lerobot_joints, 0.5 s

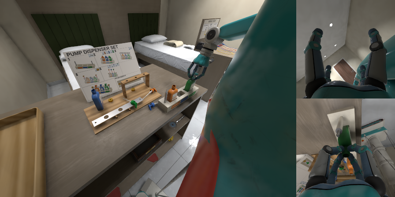R joints -20 73 0 76 96 -66 -138, 246 -649 916, 13 24 -96, -36 92 18, 16, tips 0 -14 122, 15 0 122, 0 15 123, -14 0 123. L joints 43 -7 2 118 -39 73 -116, 228 105 1492, -71 -41 57, -59 79 -17, 126, tips 0 73 123, 73 0 123, 0 -73 123, -73 0 123. Torso joints 609. Base. Head -52 41. Camera 128 -66 1211, 47 -59 -66, -78 -62 0
{"right_j1.pos": -20.0, "right_j2.pos": 72.8, "right_j3.pos": -0.1, "right_j4.pos": 76.0, "right_j5.pos": 96.3, "right_j6.pos": -66.2, "right_j7.pos": -137.8, "right_grip.pos": 13, "right_thumb_x.pos": 0.0, "right_thumb_y.pos": -14.0, "right_thumb_z.pos": 122.3, "right_index_x.pos": 15.3, "right_index_y.pos": 0.0, "right_index_z.pos": 122.4, "right_middle_x.pos": 0.0, "right_middle_y.pos": 15.2, "right_middle_z.pos": 122.8, "right_ring_x.pos": -14.5, "right_ring_y.pos": 0.0, "right_ring_z.pos": 122.6, "left_j1.pos": 42.8, "left_j2.pos": -7.1, "left_j3.pos": 2.1, "left_j4.pos": 118.1, "left_j5.pos": -38.8, "left_j6.pos": 73.2, "left_j7.pos": -116.1, "left_grip.pos": 100, "left_thumb_x.pos": 0.0, "left_thumb_y.pos": 72.7, "left_thumb_z.pos": 123.1, "left_index_x.pos": 72.8, "left_index_y.pos": 0.0, "left_index_z.pos": 123.1, "left_middle_x.pos": 0.0, "left_middle_y.pos": -72.8, "left_middle_z.pos": 123.1, "left_ring_x.pos": -72.8, "left_ring_y.pos": 0.0, "left_ring_z.pos": 123.1, "t1.pos": 609.3, "forward.pos": 0.0, "left.pos": 0.0, "turn_left.pos": 0.0, "pan.pos": -51.7, "tilt.pos": 41.4}

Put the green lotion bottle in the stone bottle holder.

{"right_j1.pos": -19.5, "right_j2.pos": 72.3, "right_j3.pos": -0.5, "right_j4.pos": 75.5, "right_j5.pos": 95.9, "right_j6.pos": -66.1, "right_j7.pos": -138.1, "right_grip.pos": 16, "right_thumb_x.pos": 0.0, "right_thumb_y.pos": -17.0, "right_thumb_z.pos": 122.3, "right_index_x.pos": 18.0, "right_index_y.pos": 0.0, "right_index_z.pos": 122.6, "right_middle_x.pos": 0.0, "right_middle_y.pos": 18.1, "right_middle_z.pos": 122.8, "right_ring_x.pos": -17.5, "right_ring_y.pos": 0.0, "right_ring_z.pos": 122.8, "left_j1.pos": 42.9, "left_j2.pos": -7.1, "left_j3.pos": 2.1, "left_j4.pos": 118.0, "left_j5.pos": -38.8, "left_j6.pos": 73.2, "left_j7.pos": -116.1, "left_grip.pos": 100, "left_thumb_x.pos": 0.0, "left_thumb_y.pos": 72.7, "left_thumb_z.pos": 123.1, "left_index_x.pos": 72.8, "left_index_y.pos": 0.0, "left_index_z.pos": 123.1, "left_middle_x.pos": 0.0, "left_middle_y.pos": -72.8, "left_middle_z.pos": 123.1, "left_ring_x.pos": -72.8, "left_ring_y.pos": 0.0, "left_ring_z.pos": 123.1, "t1.pos": 609.2, "forward.pos": 0.0, "left.pos": 0.0, "turn_left.pos": 0.0, "pan.pos": -51.6, "tilt.pos": 41.3}
